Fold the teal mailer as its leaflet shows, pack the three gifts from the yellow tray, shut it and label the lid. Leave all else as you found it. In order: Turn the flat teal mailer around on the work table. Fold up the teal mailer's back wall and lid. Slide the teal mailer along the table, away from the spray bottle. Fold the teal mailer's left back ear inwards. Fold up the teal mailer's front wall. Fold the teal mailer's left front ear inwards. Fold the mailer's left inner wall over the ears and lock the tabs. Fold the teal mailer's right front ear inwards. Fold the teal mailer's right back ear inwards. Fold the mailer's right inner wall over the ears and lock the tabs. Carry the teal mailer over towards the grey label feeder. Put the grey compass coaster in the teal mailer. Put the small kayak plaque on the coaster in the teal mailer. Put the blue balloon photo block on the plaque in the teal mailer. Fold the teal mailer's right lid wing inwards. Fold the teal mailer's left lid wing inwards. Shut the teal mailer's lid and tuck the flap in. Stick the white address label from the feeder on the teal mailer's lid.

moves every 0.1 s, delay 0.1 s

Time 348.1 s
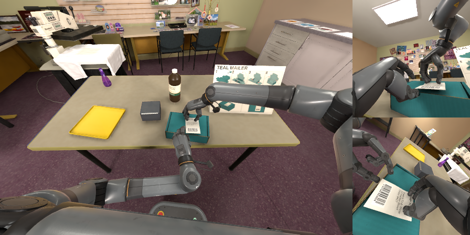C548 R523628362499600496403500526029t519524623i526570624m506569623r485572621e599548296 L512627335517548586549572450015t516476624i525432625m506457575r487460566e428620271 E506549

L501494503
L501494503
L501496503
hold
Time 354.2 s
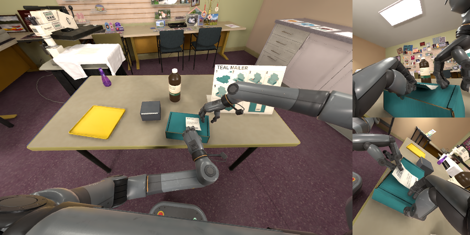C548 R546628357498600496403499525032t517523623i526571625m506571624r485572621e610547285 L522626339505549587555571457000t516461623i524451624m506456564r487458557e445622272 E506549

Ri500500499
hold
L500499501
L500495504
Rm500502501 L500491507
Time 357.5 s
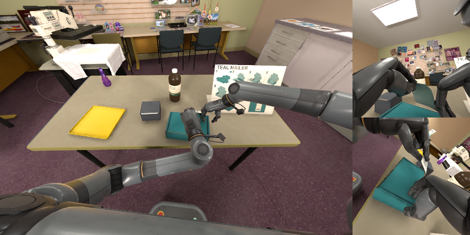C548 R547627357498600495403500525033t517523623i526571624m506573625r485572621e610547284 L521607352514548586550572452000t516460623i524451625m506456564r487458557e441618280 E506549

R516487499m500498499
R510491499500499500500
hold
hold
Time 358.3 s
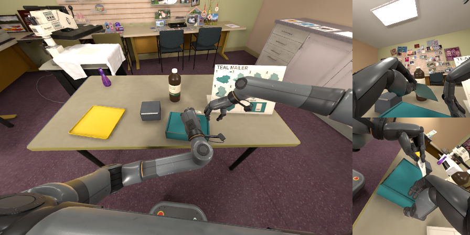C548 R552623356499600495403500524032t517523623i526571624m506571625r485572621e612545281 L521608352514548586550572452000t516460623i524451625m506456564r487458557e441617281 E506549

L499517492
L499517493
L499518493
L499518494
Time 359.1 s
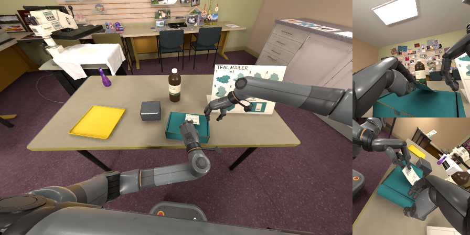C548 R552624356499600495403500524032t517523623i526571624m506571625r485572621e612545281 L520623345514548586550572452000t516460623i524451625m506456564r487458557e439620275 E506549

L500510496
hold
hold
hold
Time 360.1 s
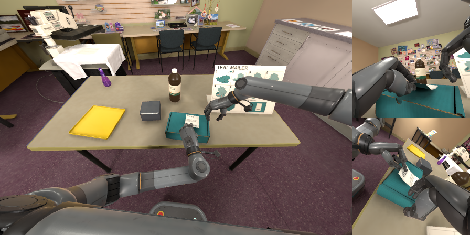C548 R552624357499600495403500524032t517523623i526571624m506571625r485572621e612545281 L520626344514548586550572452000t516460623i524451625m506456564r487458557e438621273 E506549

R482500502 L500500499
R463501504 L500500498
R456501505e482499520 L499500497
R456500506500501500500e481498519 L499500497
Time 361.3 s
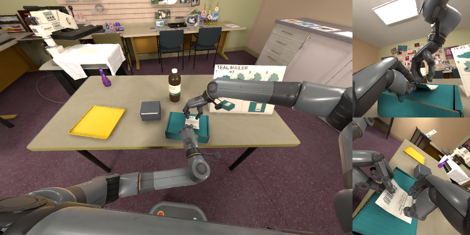C548 R524624360499600495403500525032t517523623i526571624m506571625r485571621e599545294 L520626342514548586550572452000t516460623i524451625m506456564r487458557e438621274 E506549

R500502501 L500500501
R502504502
R502505502500499500500 L500500502
R501505502 L500500502t503491497
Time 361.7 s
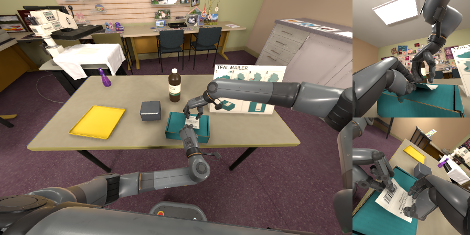C548 R524625361499600495403500525032t517523623i526571624m506571625r485571621e599546294 L520626342514548586550572452000t516460623i524451625m506456564r487458557e438621274 E506549

R501507501
R500509501 L500500500
R500511500
R501511500
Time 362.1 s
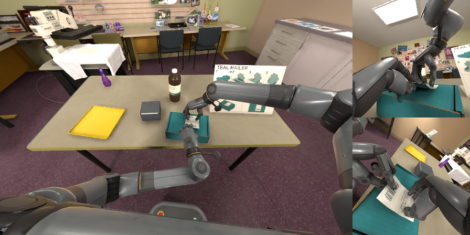C548 R524628362498600495403500524032t517523623i526571624m506570624r485571621e599548295 L520627343514548586550572452000t516460623i524450625m506456564r487458557e438621274 E506549

R502511499
Lt502490497i499506498
Ri500500501m500502502 Lt502488496i499507497r500499499
Lt502487495i499509496m500499499
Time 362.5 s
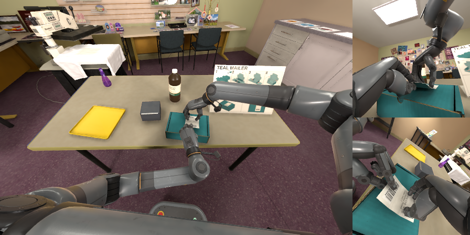C548 R524629362498600496403500524032t517522623i526571624m506570623r485571621e599549296 L520627343514548586550572452000t516460623i524450625m506456564r487458557e438621274 E506549

Rm500503502 Lt502490497i499508497m500500499
Rt500501501 L500500501t501497499i500503499m500501500r500501500
Rm500504502 Lt500502500i500501500m500501501r500501501
Lt500503500i500499500
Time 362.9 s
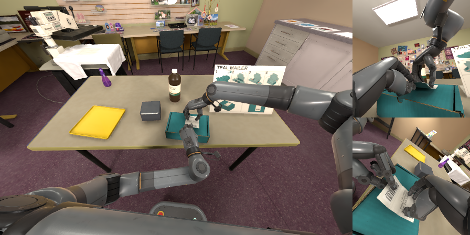C548 R524628362498600496403499524031t517522624i526571625m506570624r485571621e599549296 L520627343514548586550572452000t515460623i524450625m506456564r486458557e439621275 E506549

Rm500504502 Li500498501
Lt501502500i501496501
Lt501506500i501490500m500500501r500500501
Rm500505503 Lt502514500i501485500m500500505r500501505
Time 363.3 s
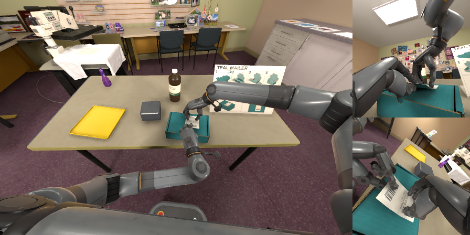C548 R524628362498600496403500524031t517523624i526571625m506570624r485571621e599549296 L520627343514548587550572452000t515462623i524448625m506456565r487458557e439621275 E506549

Ri500501500 Lt502515500i501488500m500500506r500501505
R500501502500500500500 L501501501t504515500i501493500m500500506r500501506
Rm500506503 Lt504511500m500500506r500501505
hold
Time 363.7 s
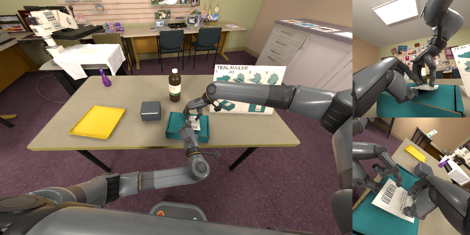C548 R524628362499600496403500524032t517523624i526571625m506571626r485571621e599549295 L520627343514548586550572452013t517476623i525436625m506456571r487459563e438621274 E506549

R501503499i500499500m500504501 Lt501505501
Lr500500501
Rt500500499 Lt499502501
R501507499m500502500 Lt498502501
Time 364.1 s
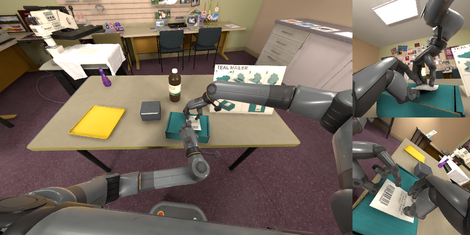C548 R524628362498600496403499524033t517523624i526571625m506573626r485571621e599549295 L520626343514548586550572452016t519478623i525436625m506456574r487460566e438621274 E506549

R502513497498500499500 L502502500t498501501
R503515496m500501500 Lt498501501
Lt498501501
R503514497t500499501 Lt498501501
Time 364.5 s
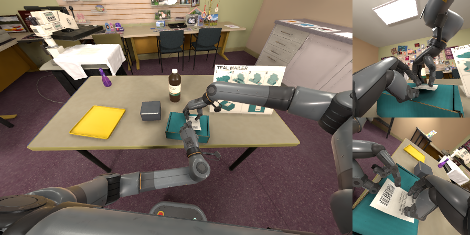C548 R524629363498600497403499524032t517523623i526571625m506573624r485571621e599550295 L520627343514548587551572452014t518476624i525436625m506456574r487460566e439621275 E506549

Rm500499502 L501502502
Lt498501500
Lt498501500
Rm500498502
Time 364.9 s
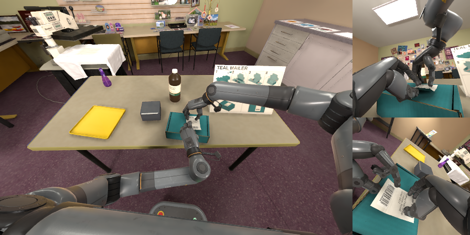C548 R524628363498600497403499524032t517523624i526571625m506573624r485571621e599549296 L521627343514548586551572452013t517475624i525436625m506456574r487460566e439621275 E506549

Rt500498501
Lt498501500
Rt500498500m500498502 L499501499
L499499495
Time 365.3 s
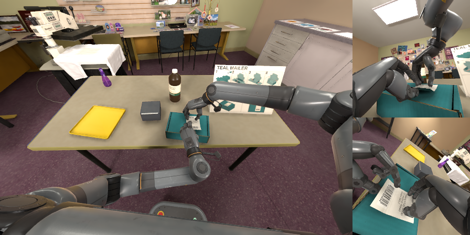C548 R524628363498600497403499524032t517523624i526571625m506572625r485571621e599549296 L520627343514548586551571452013t517475624i525436625m506456574r487460566e439621275 E506549

L499498491
Rt500499500 L499498487t497500499
Rm500500502 L499498485
L499498484t498499499
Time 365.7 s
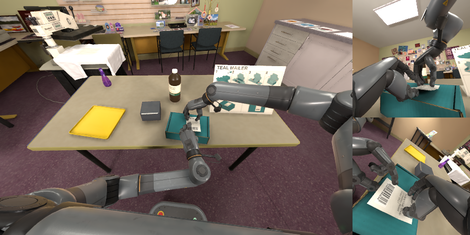C548 R524628362498600496403499524031t518521624i526571625m506567624r485571621e599549295 L520626339514548587551572452013t516475624i525436625m506456574r487460566e438621273 E506549

Rt498500500m500504502 L499500488t501498500
L499501491t502496500
Rt497501500m500505503 L499501494
Rm500506503 L500501498
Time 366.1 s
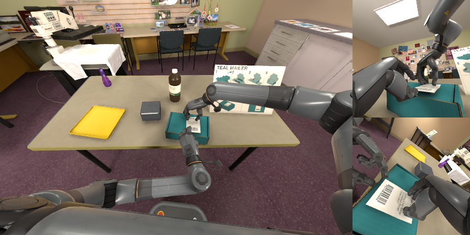C548 R524628362498600496403499524031t518522624i526571625m506568624r485571621e599549296 L519625333514548586551572452010t516473624i525436625m506456574r487460566e437622270 E506549

hold
Rm500507503
Rt496500500i500500499
Rt496500500m500507503
Rm500508503
L501502504
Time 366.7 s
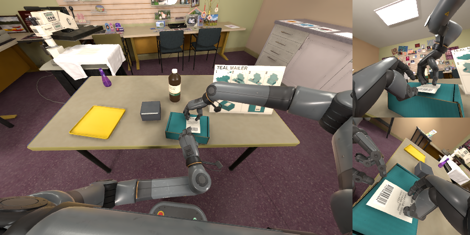C548 R524628362498600496403499524031t517523624i526570624m506569624r485571621e599549296 L519625333514548587551572452009t517471623i525436625m506456574r487460566e436622270 E506549

Rm500508503 L501503505
Rm500508503
Rm500509503
hold
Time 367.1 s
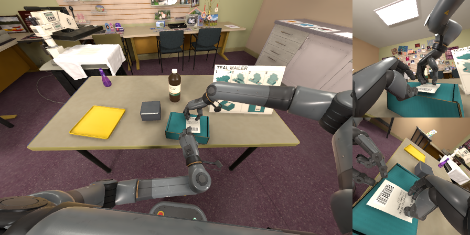C548 R524628362499600496403500524031t516523623i526571624m506570624r485571621e599549296 L519626334514548587551572452009t517471623i525436625m506456574r487460566e437622270 E506549

Ri500500501m500509504
R501514500m500509504
R500513501498502500500t498498501
R500513502498504500500m500510504
R500512503498505500500t499499500m500511504
R500512503498504499500
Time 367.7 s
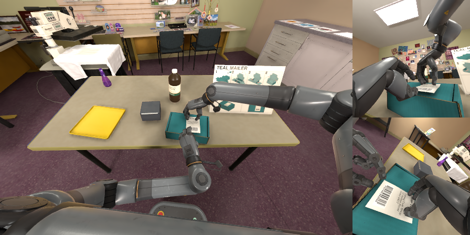C548 R524628363498600496404500528032t516522624i526571625m506569624r485571621e599549296 L519626334514548587550572452009t517471623i525436625m506456574r487460566e437622270 E506549

R500511504499504499500m500512504
R501511504499504500500t500501500
Rt501502500m500513504
hold
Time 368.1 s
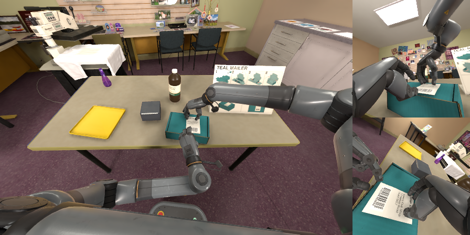C548 R523628363498600495406500533034t515520624i526571625m506569624r485571621e599548296 L519626334514548587550572452009t517471623i525436625m506456574r487460566e437622270 E506549

Rt501503500m500513504
hold
Rt501504499m500513504 L499502501498502504500i500501500
L498502498495506509500t501495499i500505499m500500499r500500499
R500511501 L497502496494510513500t500499500i500502500m500500501r500500501e479494505
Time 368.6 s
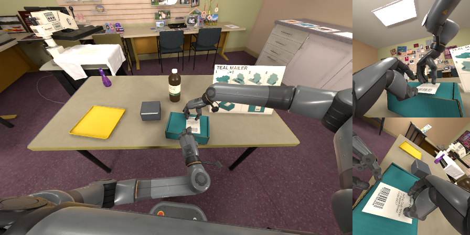C548 R523628363498600496406499533032t516522624i526571625m506570624r485571621e599548296 L518626333514550585546573449009t517471623i525436625m506456574r487460566e436622270 E506549

L497502495494511514500t500497499i500503499m500500501r500499500e478493507
Rt500500501m500514505 L497502495493510514500t500493498i499507498m500500498r500500498e480493505
R501510501t500499501 L497502495493510514500t499500500i500501500m500499500r500501500
L497502496493510513500t501496499i500504499m500500499r500500499
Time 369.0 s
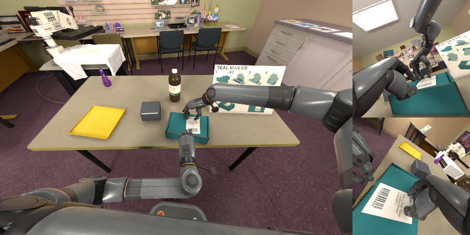C548 R523628363497600496406499533030t517524623i526570625m506570624r485571621e599548296 L517627329515561578521575437000t517466622i525442623m506456574r487459566e427620272 E506549

Rt500498500m500515504 L498503496493510513500t501493499i500506498m500500497r500500497
Rt500497500 L498506495494510514500t500503501i500496501m500500501r500500501
L498510495494510514500r500500502
L498518498495508510500m500500503
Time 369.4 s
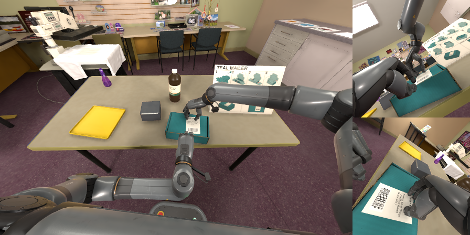C548 R523628363498600496406499533031t517523623i526570625m506570624r485571621e599548296 L516629326513571569495570429000t517464622i524443623m506456573r487460565e420616274 E506549

Rt500498500m500516504 L499527501497504505500e495497502
L500528505e500499502
L502521510
Rm500517505 L502513511
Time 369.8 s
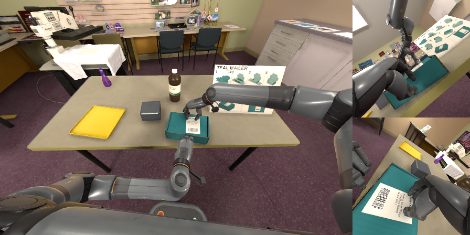C548 R523628363498600496406499533032t517522623i526570625m506570624r485571621e599548296 L516639326512574566486567427006t517469623i525438625m506456575r487460567e417615274 E506549

L500506507
hold
Rm500517505
Rt500501501
Rt500501500
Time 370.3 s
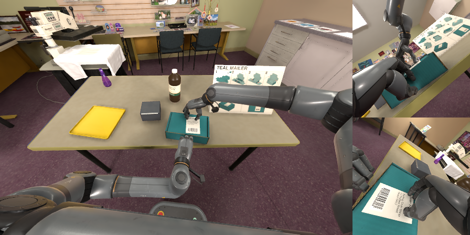C548 R523628363497600496406499533032t517522624i526570625m506570624r485571621e599548296 L516641328512574566486567427006t517469623i525438625m506456575r487460567e418615275 E506549

R501511500m500518505
R500511495
R500511488
R499512482m500517504e503494497
R499512479
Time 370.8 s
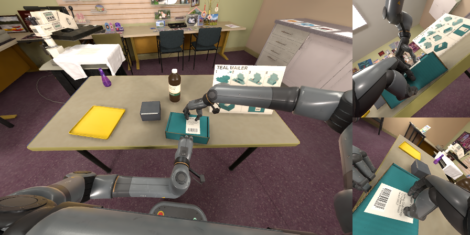C548 R523628361497600497406498534034t517523623i526570625m506575626r485571621e600547294 L516641328512574566486567427006t517469623i525438625m506456575r487460567e417615274 E506549

R499512479m500511503
R500513479m500506502
R500513479
R501512479m500500501
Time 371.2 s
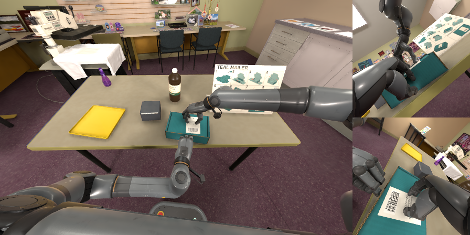C548 R523627354497600498406497534039t517523623i526570625m506585627r485571621e603543291 L516640328512574566486567427006t517469623i525438625m506456575r487460567e418615274 E506549

R501512478m500494501
R501512478m500491501
R501512479m500489500
R502512480m500488500
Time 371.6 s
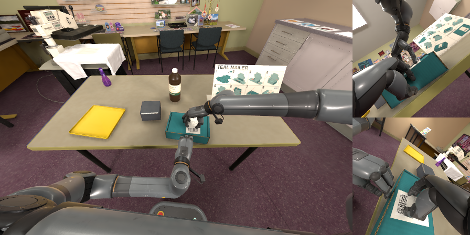C548 R523628347496600498406497534038t517523623i526570625m506584627r485571621e606541288 L516640328512574566486567427006t517469623i525438625m506456575r487460567e418615274 E506549

R503511485m500489500
R503511490m500487499
Rm500485498
Rm500483498
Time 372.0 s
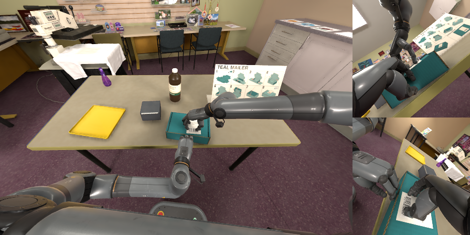C548 R522628344496600498406497534037t517523623i526570625m506582627r485571621e607540287 L516640328512574566486567427005t517469623i525439625m506456575r487460567e418615274 E506549

R505508494t500495500i500505499m500486497r500504500 L498498499t500503500i500496500
R513492493t500493500i501507500m500488497r499507500e504491494 L487486495t500509500i501488500
R522475493 L474474492t500514500i502480500
R532469494m500502499r500503500 L465468497t500512500i502480500e464478496
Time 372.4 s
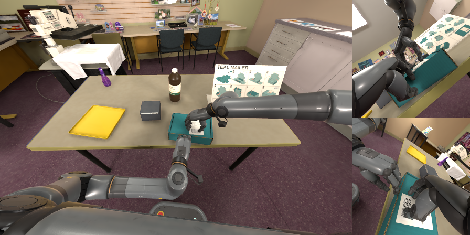C548 R526625342498600495406499534038t517518623i526576625m506570624r485576621e608539285 L512636326512575566486567427013t517474623i525433624m506456575r487460567e415614273 E506549

R542478491m500508501 L460468505i501491500e461472498
R549483492m500508501 L457472511i500500501e459467496
R551485492 L456479514i499505500e458462493
R549485492m500502500 L454482516501500500500e460455491
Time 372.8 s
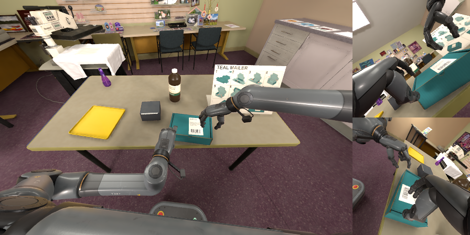C548 R545616338498600495406500534045t517516623i526577625m506576625r485578621e617535271 L494624329512575565486566426029t517484623i527420625m506456575r487460567e398602272 E506549

R545486492m500501500 L456484515i500502500e464453490
R528491495 L473490508
R510497499
R502501501
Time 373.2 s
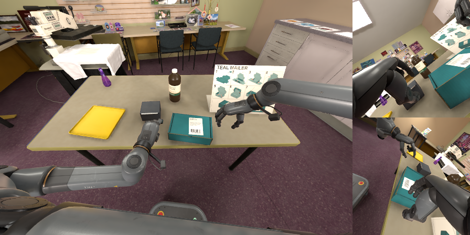C548 R560611336498600495406500533045t517516623i526577625m506577625r485578621e622533259 L479618334512574566486567427028t517484623i526423625m506456575r487460567e383584268 E506549

L501501501
hold
hold
L500500499
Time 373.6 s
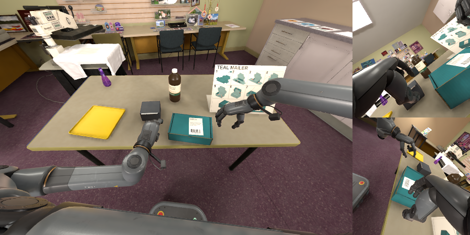C548 R560611336499600494406500533045t517516623i526577625m506577625r485578621e622533259 L480618334512574566486567427028t517484623i526423625m506456575r487460567e383585268 E506549

L500500498
hold
hold
hold
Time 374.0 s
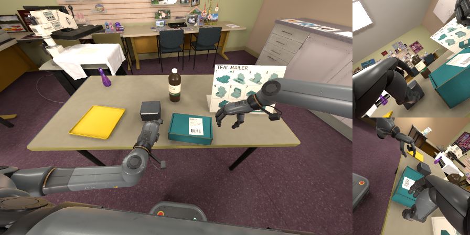C548 R560611336499600494406501533045t517516623i526577625m506577625r485578621e622533259 L479618334512574566486567427028t517484623i526423625m506456575r487460567e383585268 E506549

hold
hold
hold
hold
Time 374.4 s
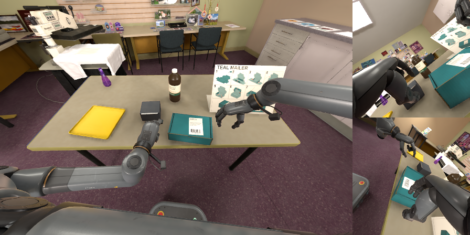C548 R560611336499600494406501533045t517516623i526577625m506577625r485578621e622533259 L479618334512574566486567427028t517484623i526423625m506456575r487460567e383585268 E506549

hold
hold
hold
hold
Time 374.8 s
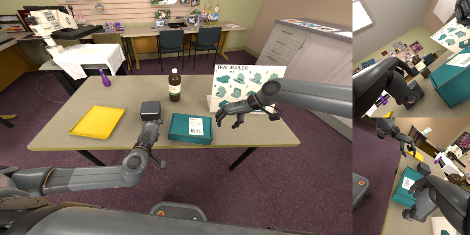C548 R560611336499600494406501533045t517516623i526577625m506577625r485578621e622533259 L479618334512574566486567427028t517484623i526423625m506456575r487460567e383585268 E506549

done
